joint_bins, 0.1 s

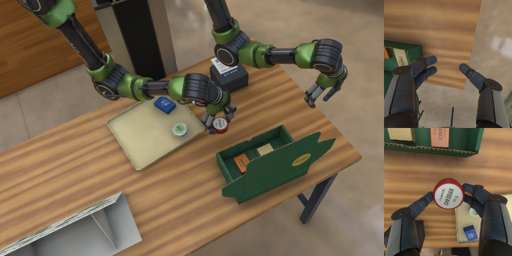R joints -47 10 104 28 -88 126, 386 159 115, 10 -2 -99, 24 -97 4, 50, tips 0 -34 145, 12 34 146, -12 33 147. L joints 34 13 107 -26 -102 -130, 441 499 142, 1 -17 -99, -7 98 -17, 42, tips 0 31 146, 12 -29 147, -12 -29 147. Torso joints 633. Base. Camera 1009 -48 1141, -53 9 -84, 32 94 -10

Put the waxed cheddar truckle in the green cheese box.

127 141 108 126 139 129 72 128 128 128 128 128 128 128 128 128 128 128 128 128 128 128 85 128 128 128 128 128 128 128 128 128 128 128 128 128
